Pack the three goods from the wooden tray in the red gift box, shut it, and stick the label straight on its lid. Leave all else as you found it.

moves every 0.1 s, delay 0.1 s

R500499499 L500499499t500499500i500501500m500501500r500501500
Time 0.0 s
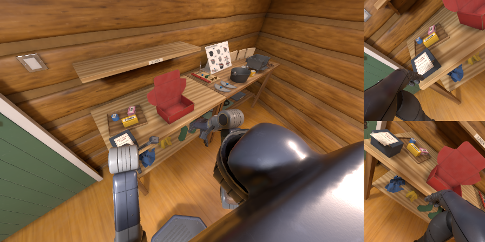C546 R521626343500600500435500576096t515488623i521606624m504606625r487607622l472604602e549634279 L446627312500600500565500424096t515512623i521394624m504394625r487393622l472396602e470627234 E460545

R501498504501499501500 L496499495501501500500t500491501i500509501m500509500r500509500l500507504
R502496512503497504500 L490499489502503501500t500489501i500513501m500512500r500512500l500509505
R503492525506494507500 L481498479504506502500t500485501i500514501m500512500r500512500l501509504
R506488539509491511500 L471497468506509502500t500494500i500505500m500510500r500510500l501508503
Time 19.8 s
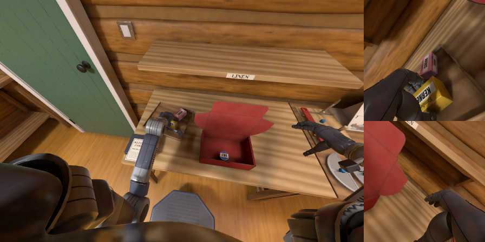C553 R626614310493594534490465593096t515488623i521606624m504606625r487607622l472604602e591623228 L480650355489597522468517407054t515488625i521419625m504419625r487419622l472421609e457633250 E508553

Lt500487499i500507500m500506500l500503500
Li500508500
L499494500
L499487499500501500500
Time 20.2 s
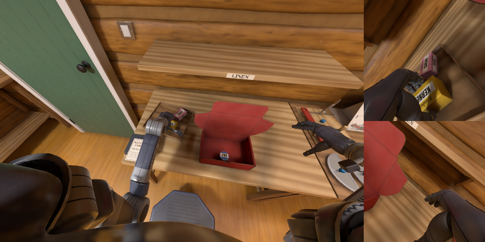C553 R626614310493594534490465593096t515488623i521606624m504606625r487607622l472604602e591623228 L480650355489597522468517407052t516486624i521419625m504419626r487419622l472423609e457633250 E508553

L500476496500502500500
L503470491500504500500
L509471481500509500500
L515477471500514499500
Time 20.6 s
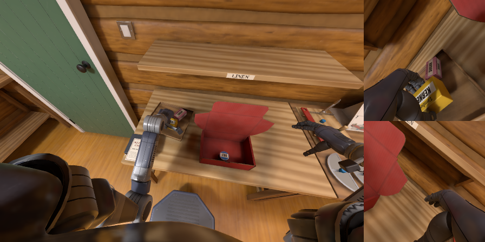C553 R626614310493594534490465593096t515488623i521606624m504606625r487607622l472604602e591623228 L481642353489597522465517408052t516487624i521420625m504420626r487419622l472423609e459633252 E508553

L519485461500518500500
L522489455500521500500
L523491453499522500500
L524492454499523500500
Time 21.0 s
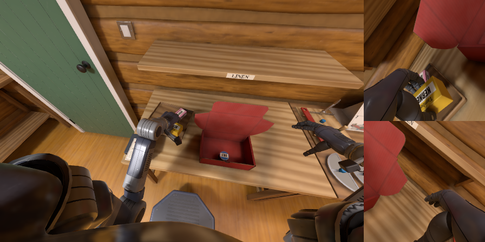C553 R626614310493594534490465593096t515488623i521606624m504606625r487607622l472604602e591623228 L489634338495597525442517420052t516487625i521420625m504420626r487419622l472423609e452633247 E508553

L528492458499522499500t499486498r500502499
L532492464500521499500
L539494474500520500500
L545495484499519500500
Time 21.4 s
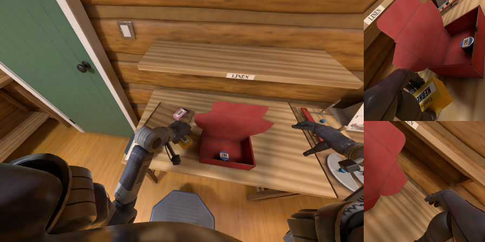C553 R626614310493594534490465593096t515488623i521606624m504606625r487607622l472604602e591623228 L502631320504597524419517444052t515487624i521420625m504420626r487420621l472423609e446633244 E508553

L550495490499519500500
L552494493500518500500e539496516
L552494493500517499500e540494514
L551495493500517499500
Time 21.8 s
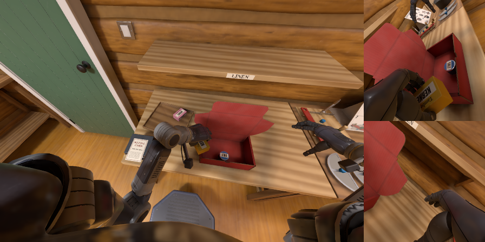C553 R625614310493594534490465593096t515488623i521606624m504606625r487607622l472604602e591623228 L524629315510597522406516469052t515487624i521420626m504420626r487419621l472423609e459633251 E508553

L551495494500517499500
L551494494500518499500
L550494495500518499500
L549496495500516499500
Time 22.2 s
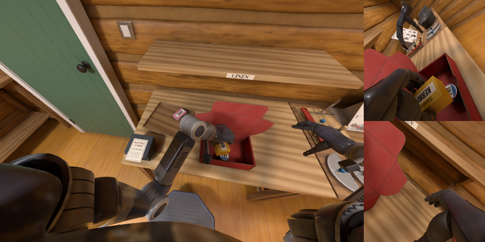C553 R625614310493594534490465593096t515488623i521606624m504606625r487607622l472604602e591623228 L547627312515597518402517495052t515487624i521420626m504420626r487419621l472423609e475628258 E508553

L542504499500514499500
L533513503500511499500e518488508
L519525508500506499500
L508534510
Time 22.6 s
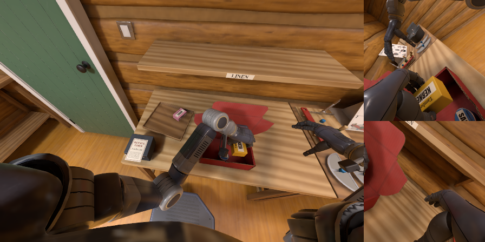C553 R625614310493594534490465593096t515488623i521606624m504606625r487607622l472604602e590623228 L566629312519597514403517516052t515487624i521420626m504420626r487419621l472423609e487622264 E508553

L501537509501500500500
L499535505
L499528501
L498521499500500499500
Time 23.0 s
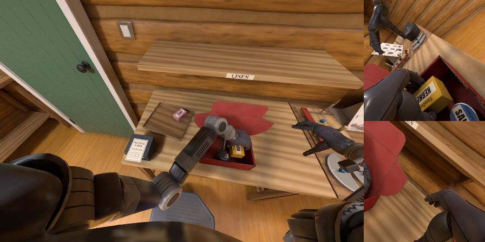C553 R625614310493594534490465593096t515488623i521606624m504606625r487607622l472604602e590623228 L569644315519597514403516518052t515487624i521420626m504420626r487419621l472423609e484623264 E508553

L499511500
L499506500t499490499i500505499m500503499
Lt500497500i500502500m500501500r500501500
Lt500501500i500499500m500499500r500499500l500499500
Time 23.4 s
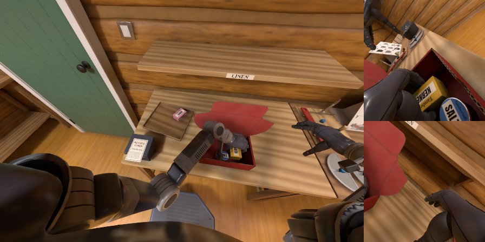C553 R625614310493594534490465593096t515488623i521606624m504606625r487607622l472604602e590623228 L570651315520597514403517518052t515487624i521420625m504420626r487419621l472423609e483624263 E508553

Lt500502500i500498500m500498500r500498500l500497500
Lt500503500i500497500m500497500r500496500l500496500
Lt500504500i500496500m500496500r500495500l500495500
Lt500504500i500495500m500495500l500491500
Li500497500m500497500l500492500
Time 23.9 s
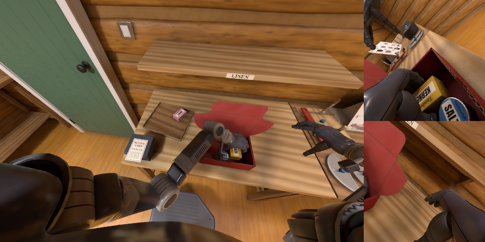C553 R625614310493594534490465593096t515488623i521606624m504606625r487607622l472604602e590623228 L569651315520597514403517518059t515491624i521416625m504417626r487415621l472419609e483624263 E508553

Lt500501500
hold
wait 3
L498499499
hold
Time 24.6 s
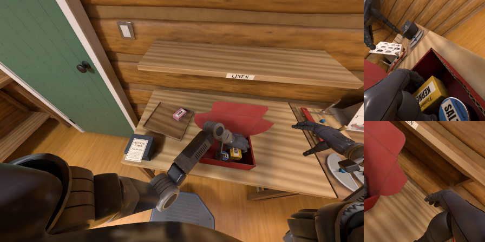C553 R625614310493594534490465593096t515488623i521606624m504606625r487607622l472604602e590623228 L569651315520597514403517518064t515493624i521414625m504414626r487413621l472411609e482624263 E508553

hold
L499499499
hold
L499498499
L499493499
L499486499
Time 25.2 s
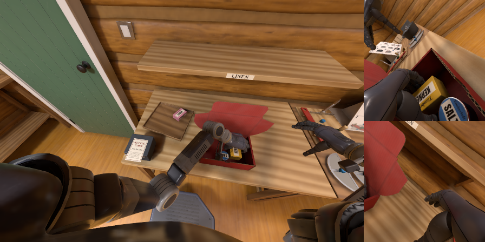C553 R625614310493594534490465593096t515488623i521606624m504606625r487607622l472604602e590623228 L569651315520597514403517518064t515493624i521414625m504414626r487413621l472411609e482624263 E508553

L499476500
L498467500e512493504
L495463500
L489465500500501500500t500501500i500499500m500498500r500498500l501499499
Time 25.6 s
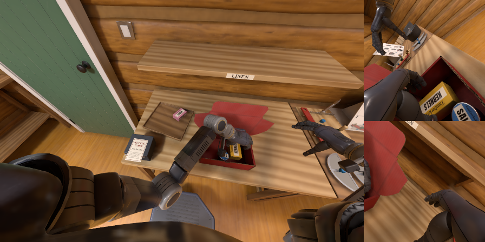C553 R625614310493594534490465593096t515488623i521606624m504606625r487607622l472604602e590623228 L569639315520597514403517518064t515493624i521414625m504414626r487413621l472411609e485623264 E508553

L477475503501501500500
L464487506502502500500
L454496508502503500500i500499500l500499500
L449501509501503501500
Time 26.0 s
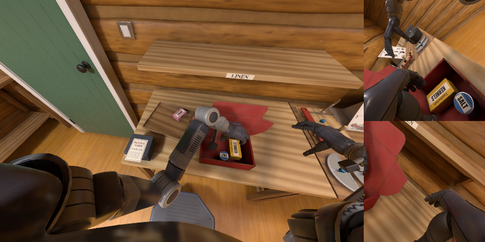C553 R625614310493594534490465593096t515488623i521606624m504606625r487607622l472604602e590623228 L557630318521597516404517521067t515494624i521413625m504412626r487412621l473410608e484623266 E508553

L447503509501502501500
L446503509502503500500e483508497
L446503509502503500500
L446503509502503500500
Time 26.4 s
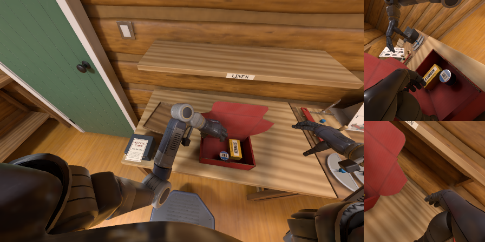C553 R625614310493594534490465593096t515488623i521606624m504606625r487607622l472604602e591623228 L534631322521596518405516525067t515494624i521412625m504412626r487412621l473410609e475627265 E508553

L446503509502503500500
L446504509502503501500
L446504509502502501500
L448503509502503500500
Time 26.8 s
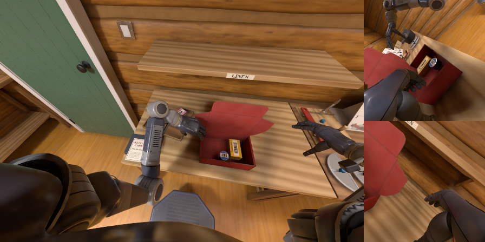C553 R625614310493594534490465593096t515488623i521606624m504606625r487607622l472604602e591623228 L511633326522596520406515530067t515494624i521412625m504412626r487412621l473410609e469629265 E508553

L454503511502503500500
L461503513503503501500e488499514
L471504520504505501500e484497520
L482505530505507500500e491493526
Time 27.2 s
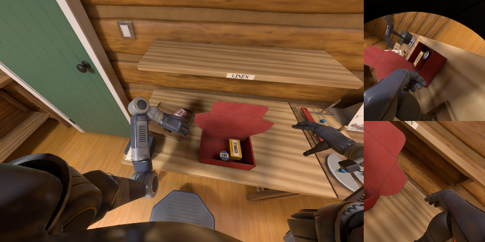C553 R626614310493594534490465593096t515488623i521606624m504606625r487607622l472604602e591623228 L492634332522595523407513535067t515494624i521412625m504412626r487412621l473410609e464629269 E508553

L494505540507509500500
L504505547509510500500
L508506550509511500500
L509506550509511500500
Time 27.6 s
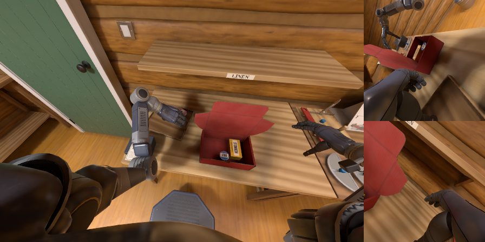C553 R626614310493594534490465593096t515488623i521606624m504606625r487607622l472604602e591623228 L491637350527592529413509549067t515494624i521412625m504412626r487412621l473410609e462624283 E508553

L508505547509510500500
L508505544509510500500
L506504535508508500500
L504502523505505500500
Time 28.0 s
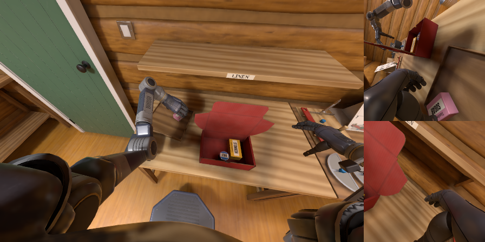C553 R626614310493594534490465593096t515488623i521606624m504606625r487607622l472604602e591623228 L495639371532588536423502563067t515494624i521412625m504412626r487412621l473410609e461614298 E508553

L502501511503502500500
L501500503
hold
hold
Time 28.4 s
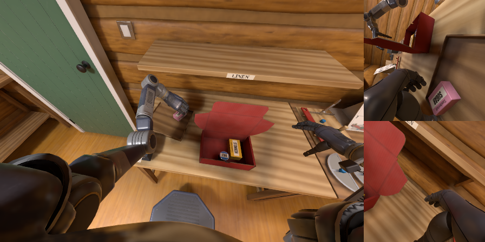C553 R625614309493594534490465593096t515488623i521606624m504606625r487607622l472604602e591623228 L496640376532587538425500566067t515494624i521412625m504412626r487412621l473410609e461609303 E508553

L499500499
L499504500
L499508500
L499513500
L499517500500500499500
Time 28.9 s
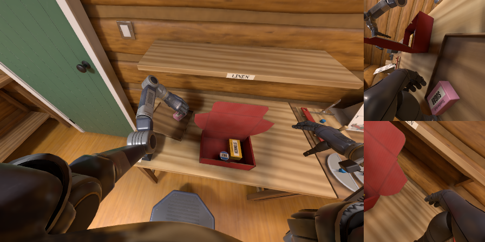C553 R625614310493594534490465593096t515488623i521606624m504606625r487607622l472604602e591623228 L496642376533587538424500566067t515494624i521412625m504412626r487412621l473410609e461609303 E508553

L499518499
L499517499t500496500i500504500m500504500r500505500l500505500
L499513499t500488500i500512500m500512500r500512500l500513500
L499509499m500512500r500512500l500512500
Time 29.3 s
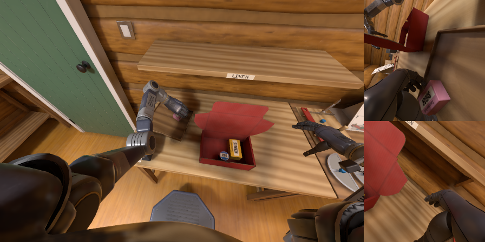C553 R626614310493594534490465593096t515488623i521606624m504606625r487607622l472604602e591623228 L496649376533586538425500566066t515493624i521413625m504412626r487412621l473411609e460610302 E508553

Lt500494500i500506500m500507500r500505500l500504500
Lt500497499m500500499r500504500l500502500
L499500499t500492499i500503499m500500499r500501500
Lt501488498i500505499m500502499
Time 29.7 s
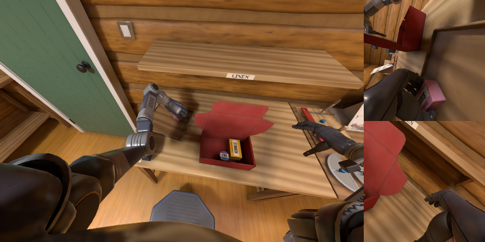C553 R626614310493594534490465593096t515488623i521606624m504606625r487607622l472604602e591623228 L496652376533586538425500566048t515485624i521422626m504422626r487423621l473422609e460610302 E508553

Lr501502500
Lt501488498i500507499m500505499l500503500
L500498499i500508499
L499494499
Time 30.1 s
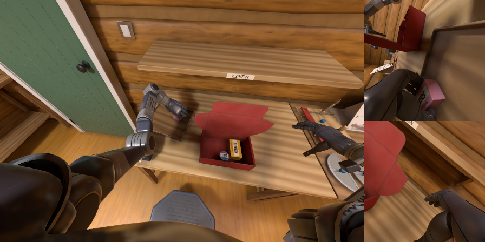C553 R626614310493594534490465593096t515488623i521606624m504606625r487607622l472604602e591623228 L496652376533586538424500566046t516483624i521422625m504422625r488423622l473424609e460610302 E508553

L499487499
L499477496t499488498
L499470490500499500500
L499473478500498500500
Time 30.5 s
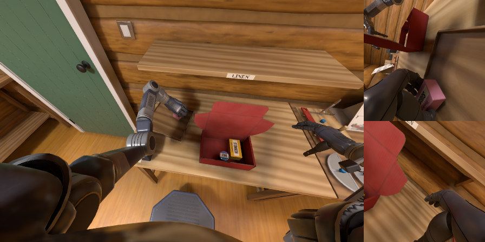C553 R626614309493594534490465593096t515488623i521606624m504606625r487607622l472604602e591623228 L496647375533586538424500566045t516483624i521423625m504423625r488423622l473426609e460610302 E508553

L499480466500497500500
L498487455500496500500e506526465
L497492448500495500500e504527458
L498494446500494500500e499526456
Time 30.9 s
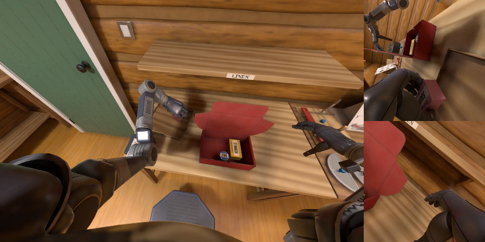C553 R626614309493594534490465593096t515488623i521606624m504606625r487607622l472604602e591623228 L496638362531586540421500562045t516483624i521423625m504423625r488423622l473426609e462619291 E508553

L499495446500494500500e496522456
L501495448499494500500
L506494452499494499500
L518493460500492499500
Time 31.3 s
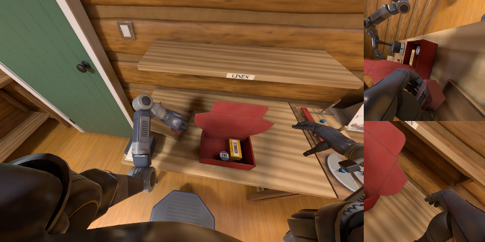C553 R626614310493594534490465593096t515488623i521606624m504606625r487607622l472604602e591623228 L496635339527587542416500554045t516483624i521423625m504423625r488423622l473426609e461629272 E508553

L531491468500491500500
L541490476500490500500
L548490481500489500500
L551490483500488500500
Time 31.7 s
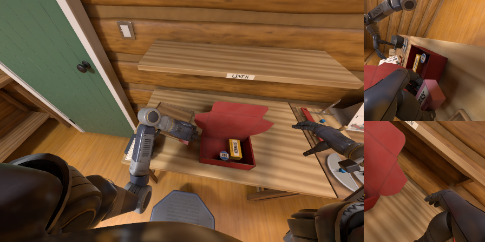C553 R626614310493594534490465593096t515488623i521606624m504606625r487607622l472604602e591623228 L508632325521587546409500542045t516483624i521423625m504423625r488423622l473426609e458632259 E508553

L551489483500488499500
L549490483500488499500
L547494486500489499500
L539503494500491499500
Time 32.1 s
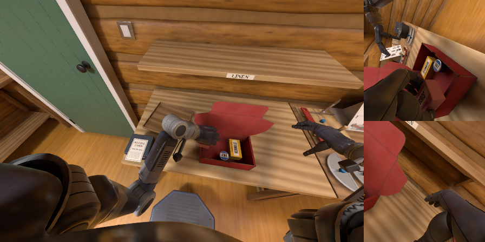C553 R625614310493594534490465593096t515488623i521606624m504606625r487607622l472604602e591623228 L530628318512587548403499525045t516483624i521423625m504423625r488423622l473426609e461632260 E508553

L528514503500494500500
L516527511500497500500
L507535515
L500538512
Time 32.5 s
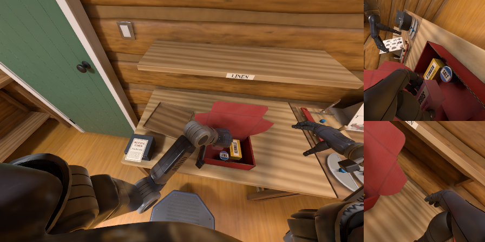C553 R625614310493594534490465593096t515488623i521606624m504606625r487607622l472604602e590623228 L544634318507587549401499516045t516483624i521423625m504423625r488423622l473426609e465631261 E508553

L498535506t498488499r500503499
L498528502
L499521500
L499512500
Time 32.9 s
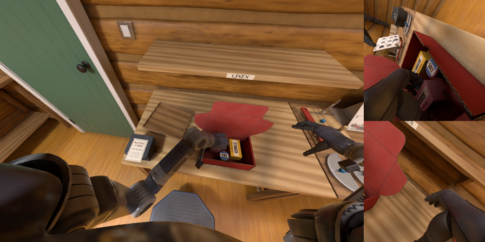C553 R625614310493594534490465593096t515488623i521606624m504606625r487607622l472604602e591623228 L544649322507587549401500515045t515484624i521423625m504423625r488424621l473426609e461632258 E508553

L499506499t500490499i500504500m501503500r500501500
L499502499t500497500i500501500m500501500
Lt500501500i500499500m500499500r500499500l500499500
Lt500502500i500498500m500498500r500498500l500497500
